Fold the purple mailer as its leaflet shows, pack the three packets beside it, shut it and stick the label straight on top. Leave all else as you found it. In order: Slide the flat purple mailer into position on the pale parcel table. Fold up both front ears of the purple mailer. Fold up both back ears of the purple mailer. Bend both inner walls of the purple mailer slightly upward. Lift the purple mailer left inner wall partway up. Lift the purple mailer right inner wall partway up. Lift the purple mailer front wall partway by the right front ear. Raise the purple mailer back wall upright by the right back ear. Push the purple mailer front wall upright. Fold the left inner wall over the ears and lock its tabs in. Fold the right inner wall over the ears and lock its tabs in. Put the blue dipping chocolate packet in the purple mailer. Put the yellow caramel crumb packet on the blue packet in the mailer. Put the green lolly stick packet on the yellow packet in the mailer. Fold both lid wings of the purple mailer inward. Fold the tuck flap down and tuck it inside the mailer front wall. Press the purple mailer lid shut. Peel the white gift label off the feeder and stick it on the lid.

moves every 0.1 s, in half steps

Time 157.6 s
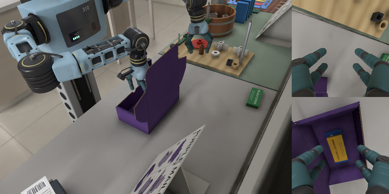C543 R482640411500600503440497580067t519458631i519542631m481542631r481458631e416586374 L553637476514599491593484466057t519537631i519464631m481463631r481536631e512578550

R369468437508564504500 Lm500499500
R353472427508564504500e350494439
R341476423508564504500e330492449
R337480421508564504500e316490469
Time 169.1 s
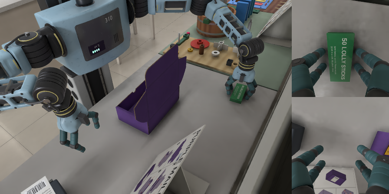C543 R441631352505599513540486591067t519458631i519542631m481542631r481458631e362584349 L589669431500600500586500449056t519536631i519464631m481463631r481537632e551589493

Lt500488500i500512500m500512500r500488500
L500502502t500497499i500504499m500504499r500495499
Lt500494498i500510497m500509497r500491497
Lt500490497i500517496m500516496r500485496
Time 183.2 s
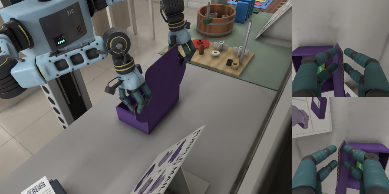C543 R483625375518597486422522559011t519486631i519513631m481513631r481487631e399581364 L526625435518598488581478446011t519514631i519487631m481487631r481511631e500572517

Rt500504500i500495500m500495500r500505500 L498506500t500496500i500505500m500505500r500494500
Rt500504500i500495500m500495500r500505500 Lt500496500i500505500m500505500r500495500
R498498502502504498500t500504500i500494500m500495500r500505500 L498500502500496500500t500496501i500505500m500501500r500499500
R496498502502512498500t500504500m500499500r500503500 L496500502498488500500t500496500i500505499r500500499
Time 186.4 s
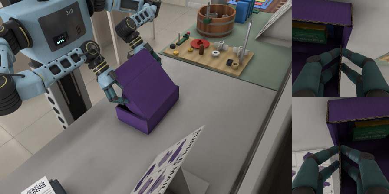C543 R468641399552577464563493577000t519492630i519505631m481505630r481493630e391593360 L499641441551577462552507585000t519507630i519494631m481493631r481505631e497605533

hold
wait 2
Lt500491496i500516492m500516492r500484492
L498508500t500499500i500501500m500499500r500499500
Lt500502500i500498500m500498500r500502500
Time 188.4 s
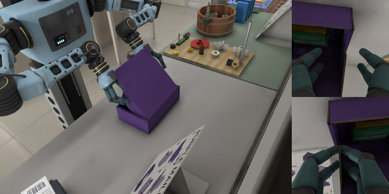C543 R469641399553577464563493577000t519492630i519505631m481506630r481494629e391593361 L498642441549579463553506585075t519546631i519455631m481455631r481547631e497606533

L476482518506506500500
L466474526510506504500
Ri500471480r500527484 L460472530514508510500
L456476532522508520500
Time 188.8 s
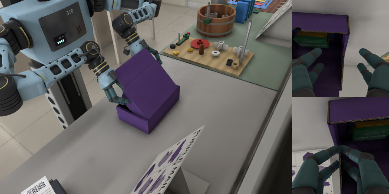C543 R469641399553577464563493577000t519492630i519505631m481506630r481494629e391593360 L492638445546582466556503583075t519546631i519455631m481455631r481547631e497604534

L458478534528508530500
L464484530528506532500
L476488520522504524500
hold
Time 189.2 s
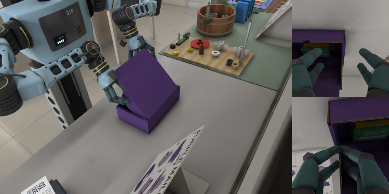C543 R469641399553577464563493577000t519492630i519505631m481506630r481494629e391593361 L487636450533591475559501581075t519546631i519455631m481455631r481547631e498602532

hold
hold
hold
L508500512
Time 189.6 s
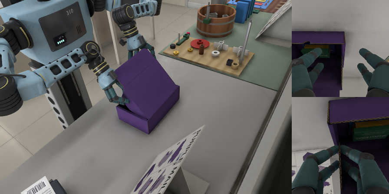C543 R469641399553577464563493577000t519492630i519505631m481506630r481494629e391593361 L487636450531592478559500581075t519546631i519455631m481455631r481547631e498602531

L518500524
L536498544500510500500
L552494558500522500500
L574484561506540498500
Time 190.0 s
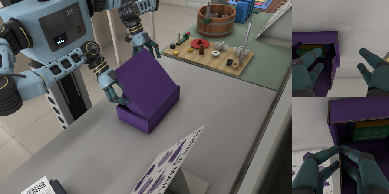C543 R469641399553577464563493577000t519492630i519505631m481506630r481494629e391593360 L493635457529592476564500577075t519546631i519455631m481454631r481547631e496600540

L592474557512552496500
L606466535522568494500
Ri500471479m500472481r500526485 L612466509528582494500
L606476479534602492500
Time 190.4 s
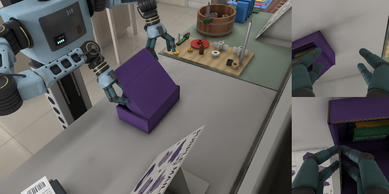C543 R469641399553577464563493577000t519492630i519505631m481506630r481494629e391593360 L509631462522595477588491547075t519546631i519455631m481454631r481547631e493595550

L598488461538616490500e531494426
L588498449538624490500
L582504445538628488500
L574508441528630484500
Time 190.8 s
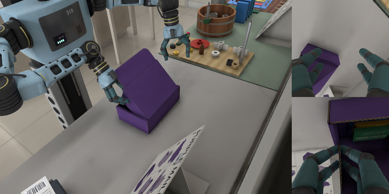C543 R469641399553577464563493577000t519492630i519505631m481506630r481494629e391593361 L522630456514598483598484489075t519546631i519455631m481454631r481547631e498594538

L568512439514630480500
L557516428492628478500
L545520416474628476500
L529524400462626476500
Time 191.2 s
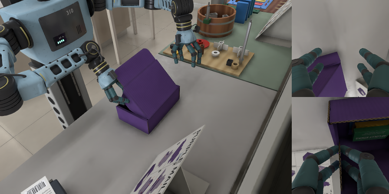C543 R469641399553577464563493577000t519492630i519505631m481506630r481494629e391593361 L533633443508596473559473424075t519546631i519455631m481454631r481547631e500595528

L515526388456626476500
L495526386454626478500
L475526390454624476500
L449524390456614470500
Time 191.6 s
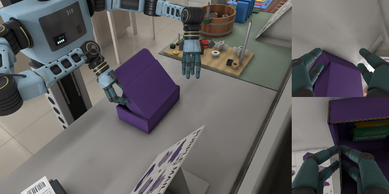C543 R469641399553577464563493577000t519492630i519505631m481506630r481494629e391593361 L532637426491586450497450414075t519546631i519454631m481454631r481547631e500599520

L425522391456604466500
L405520387456598462500
L393518387456594462500
Ri500470478r500525486 L393518397456590462500
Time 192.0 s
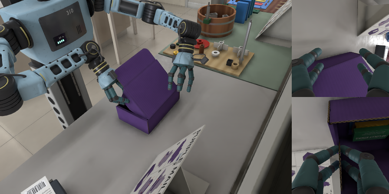C543 R469641399553577464563493577000t519492630i519505631m481506630r481494629e391593361 L521639410479577440451439438075t519546631i519454631m481454631r481547631e498605511

L403520415460582466500
L420524439472558476500
L434526461484532488500
L446528476
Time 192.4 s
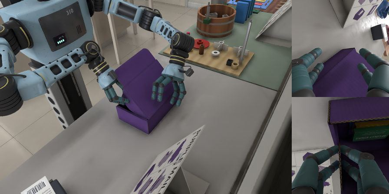C543 R469641399553577464563493578000t519492630i519505631m481506630r481494629e391593361 L507643399467571437425440472075t519546631i519454631m481454631r481547631e495610503

L456526486498502502500
L472520492500498502500
L484512496
hold
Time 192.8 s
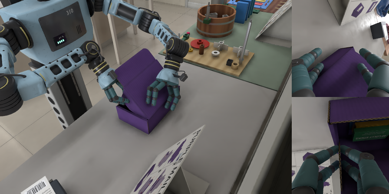C543 R469641399553577464563493578000t519492630i519505631m481506630r481494629e391593361 L501646397467570437425440473075t519546631i519454631m481454631r481547631e494612503

hold
hold
R498500500500500500500
hold
hold
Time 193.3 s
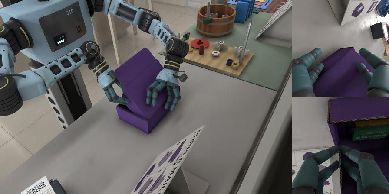C543 R469641399554576463563493578000t519492630i519505630m481506630r481494629e391593361 L501647396466570437425439473075t519546631i519454631m481454631r481547631e494612503

hold
R498498502500500500500
hold
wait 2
R498498502500500500500
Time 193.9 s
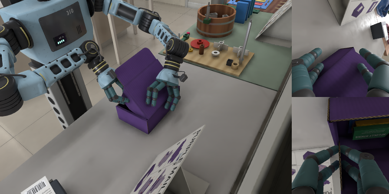C543 R469640399554576463563493577000t519492630i519505630m481506630r481493630e391593361 L501646396467570437425439473075t519546631i519454631m481454631r481547631e494612503

hold
hold
hold
Rt500517491
R498504500502500502500t500510495i500482489m500484491r500514493
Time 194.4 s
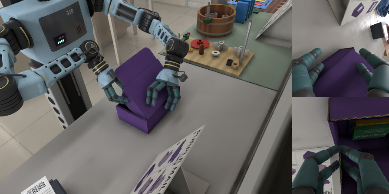C543 R469640400554575463563493577000t519492630i519505630m481506630r481493630e391592361 L501646396467570437425439473075t519546631i519454631m481454631r481547631e494612503

R498510500504500506500t500500499i500499499m500499499r500501499
R498512500506498508500t500497500i500503500m500503500r500497500
R498512500t500497500i500504500m500503500r500496500
Rt500492500i500513500m500509500r500490501
